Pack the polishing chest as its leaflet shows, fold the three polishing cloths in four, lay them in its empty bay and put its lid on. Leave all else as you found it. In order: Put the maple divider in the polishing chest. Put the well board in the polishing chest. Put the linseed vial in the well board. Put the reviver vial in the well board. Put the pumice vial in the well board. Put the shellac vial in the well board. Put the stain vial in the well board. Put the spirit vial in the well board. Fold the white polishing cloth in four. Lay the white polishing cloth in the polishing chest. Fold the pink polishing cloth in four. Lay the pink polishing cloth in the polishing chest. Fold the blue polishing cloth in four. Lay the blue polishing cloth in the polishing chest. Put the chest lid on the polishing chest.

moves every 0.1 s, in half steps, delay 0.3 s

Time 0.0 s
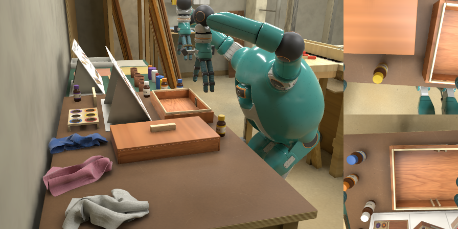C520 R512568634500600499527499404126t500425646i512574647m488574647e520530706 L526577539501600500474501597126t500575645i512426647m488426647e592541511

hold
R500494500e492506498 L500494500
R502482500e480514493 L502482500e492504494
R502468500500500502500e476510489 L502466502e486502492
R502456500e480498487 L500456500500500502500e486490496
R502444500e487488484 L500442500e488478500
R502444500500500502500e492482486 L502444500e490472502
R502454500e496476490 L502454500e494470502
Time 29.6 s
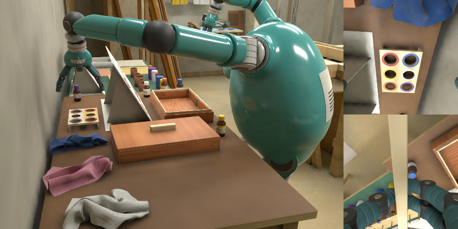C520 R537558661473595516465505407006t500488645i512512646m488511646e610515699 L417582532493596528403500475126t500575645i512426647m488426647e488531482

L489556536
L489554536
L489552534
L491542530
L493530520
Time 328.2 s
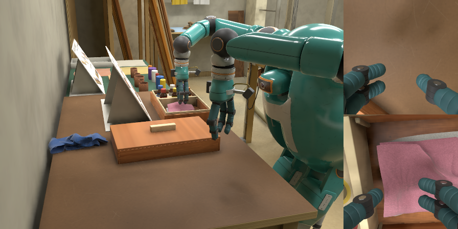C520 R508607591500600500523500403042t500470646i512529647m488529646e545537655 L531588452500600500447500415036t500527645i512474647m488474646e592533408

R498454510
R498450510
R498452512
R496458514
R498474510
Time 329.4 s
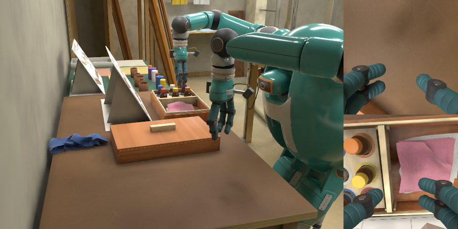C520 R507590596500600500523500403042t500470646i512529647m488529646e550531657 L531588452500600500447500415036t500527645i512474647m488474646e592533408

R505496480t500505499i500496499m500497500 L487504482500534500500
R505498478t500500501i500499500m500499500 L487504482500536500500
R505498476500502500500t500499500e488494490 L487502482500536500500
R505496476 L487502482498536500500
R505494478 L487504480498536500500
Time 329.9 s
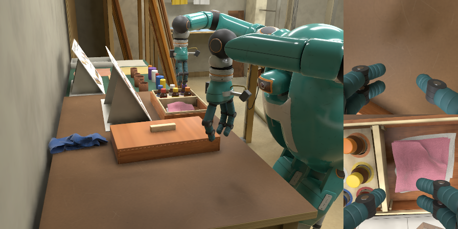C520 R507589592500600500523500403034t500475645i512525646m488526646e547532655 L529589449500600500430500428036t500527645i512474647m488474646e592535408

R505496478 L487504482500538500500
R505496478500502500500 L487504482500538500500
R505498476 L487504482500536500500
R505498476 L487502480500536502500
R505496478 L487502480500536502500
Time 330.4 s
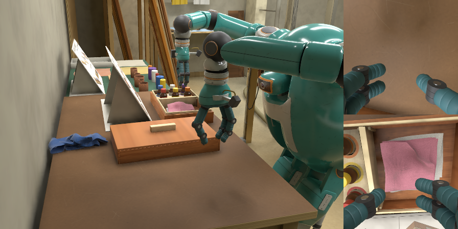C520 R509588586500600500522500402035t500473645i512525646m488526646e543531652 L525589444500600500410500457036t500527645i512474647m488474646e591536408

R505496478 L487502482500536500500
R507496478498502500500 L487504482498536500500
R505496478 L487504482498536500500
R505496478 L489504482500538500500
R505496478 L489504482500538500500
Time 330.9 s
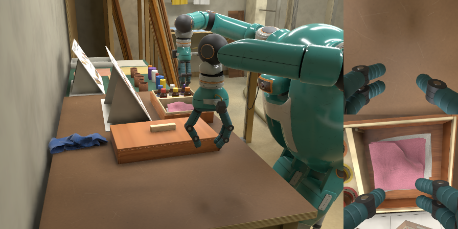C520 R510587580500600500521500402035t500473645i512525646m488526646e540531648 L522590439500600500401500489036t500527645i512474647m488474646e590537408

R505496478500502500500 L487504482500536500500
R505496476 L487502482500536500500
R505496476 L487504482498536500500
R505496478 L487504482498536500500
R505498478 L487504484500536500500
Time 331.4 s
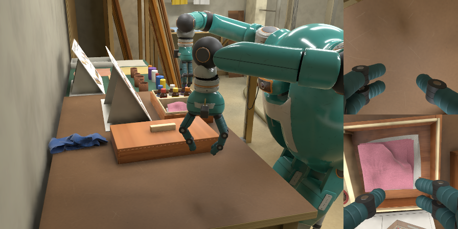C520 R512586574500600500519500402035t500473645i512525646m488526646e536532644 L518591434500600500403500524036t500527645i512474647m488474646e588539409

R505498478500502500500 L485504483500538500500
R505496478 L485506483500538500500e490498506
R505496478 L485506483500536500500
R505496476 L485504483500536502500
R505496478 L487506484498536502500
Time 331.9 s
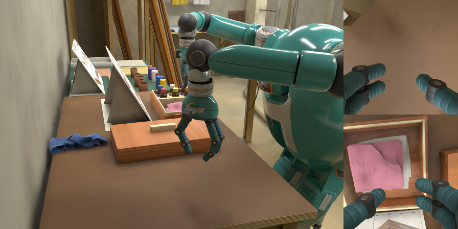C520 R513585568500600500519500402035t500473645i512525646m488526646e533532640 L514593429500600500417500556036t500527645i512474647m488474646e586540410

R505496478500502500500 L487506484498536500500
R505496478 L485504485500536500500
R505496478 L485504485500536500500
R505496476 L485506485500538500500
R505496476500502500500 L485506485498538500500
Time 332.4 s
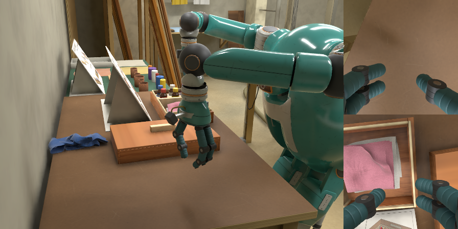C520 R515584561500600500518500402035t500473645i512525646m488526646e529532634 L510594424500600500443500582036t500527645i512474647m488474646e584541411

R505498478e491492480 L485506483498536500500
R505498478 L485506483500536500500
R505496478 L487506484500536500500
R505494478 L485504483500536500500
R505496478500502500500 L485506485498536500500
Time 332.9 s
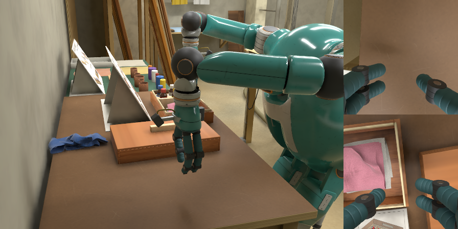C520 R516583555500600500517500401035t500473645i512525646m488526646e526531629 L506596420500600500471500596036t500527645i512474647m488474646e580542414

R505498478 L485508485498538500500
R505496478 L485506485500538500500
R505496476 L485506485500536500500
R505496476 L485504483500536500500
R505496478500502500500 L485506483498536500500
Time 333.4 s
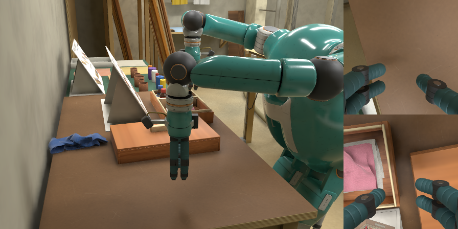C520 R517582549500600500516500401035t500473645i512525646m488526646e524531623 L501598416500600500509500600036t500527645i512474647m488474646e576543416

R505496480 L487506486498536500500
R503498482 L488504490500530500500
R502498488 L490502492500520502500
R502500494 L494502496500510502500
L500500498500504500500
